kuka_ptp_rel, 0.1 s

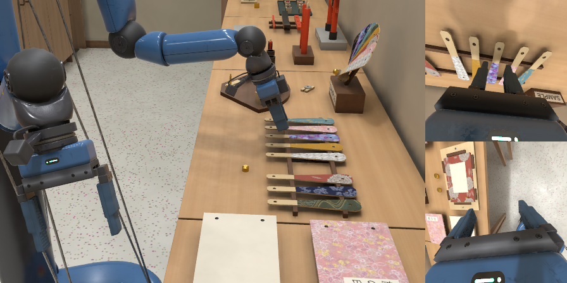R joints 43 -7 129 0 -98 -149, 355 -473 992, 31 -28 -91, -93 -31 -22, 94. L joints -3 5 95 -5 -78 13, 555 212 876, 38 7 -92, -17 99 0, 36. Torso joints 756. Base. Camera 679 -992 1435, -22 86 -46, 97 25 0

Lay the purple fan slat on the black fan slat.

R: PTP_REL {A1 -0.04, A2 0.03, A3 -0.06, A4 -0.03, A5 0.01, A6 0.03}
L: PTP_REL {A1 0.04, A2 0.42, A3 -2.00, A4 -0.02, A5 1.57, A6 0.10}
